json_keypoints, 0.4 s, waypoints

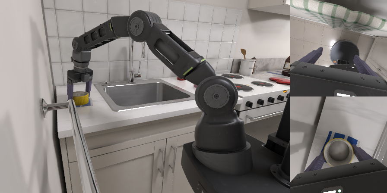R 385 -742 940, 11 -18 -98, -85 -52 0, 91. L 327 197 1068, 0 0 -100, 0 -100 0, 110. Camera 461 147 1246, -42 -84 -33, -90 44 4
{"right": {"points": [372.2, -720.5, 1057.8, 432.2, -712.5, 940.2, 337.4, -770.9, 940.6]}, "left": {"points": [327.2, 196.7, 1187.6, 327.0, 131.9, 1067.5, 327.0, 261.9, 1067.7]}}

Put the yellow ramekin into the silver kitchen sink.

{"right": {"points": [370.8, -720.9, 1063.2, 424.4, -717.0, 945.7, 342.7, -767.4, 946.0]}, "left": {"points": [327.1, 196.9, 1187.6, 327.0, 131.9, 1067.6, 327.0, 261.9, 1067.6]}}
